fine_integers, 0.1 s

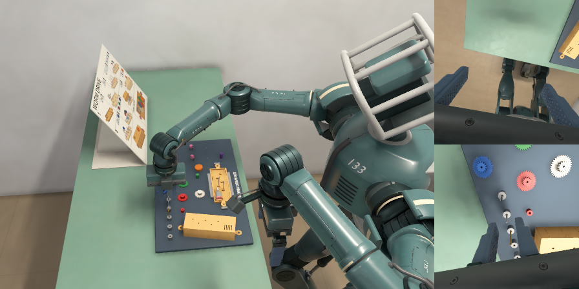R 574 -143 80, 0 0 -100, -100 -1 0, 26. L 359 208 327, 0 0 -100, 0 -100 0, 110. Base. Camera 544 720 1047, -10 -74 -66, -99 11 2
57379,-14290,7963,22293,-22105,61,2637,35900,20775,32659,31412,-7,-3,11000,0,0,0

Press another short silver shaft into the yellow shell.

57368,-14299,6619,22290,-22101,59,1563,35903,20777,32656,31412,-5,-4,11000,-12,-15,0
